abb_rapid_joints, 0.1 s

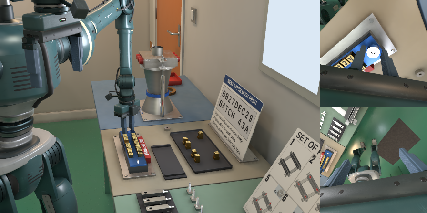R joints 151 41 -119 102 -45 97 -128, 370 -192 520, 0 0 -100, 0 -100 0, 110. L joints -2 110 -78 123 -145 16 -129, 104 477 53, 0 1 -100, 17 99 1, 34. Torso joints 493. Base. Camera 887 -753 749, -42 82 -38, 89 46 0
T_ROB_R: MoveAbsJ [151.0,40.7,-118.9,102.4,-44.8,96.7,-127.6], vmax, fine, tool0;
T_ROB_R: g_MoveTo 110.0;
T_ROB_L: MoveAbsJ [-2.1,109.7,-77.6,123.1,-145.3,16.5,-129.4], vmax, fine, tool0;
T_ROB_L: g_MoveTo 34.3;
Set_torso [493.1];
Set_base [0.0,0.0,0.0];

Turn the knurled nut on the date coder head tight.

T_ROB_L: MoveAbsJ [6.3,109.3,-84.0,123.1,-138.8,18.5,-110.2], vmax, fine, tool0;
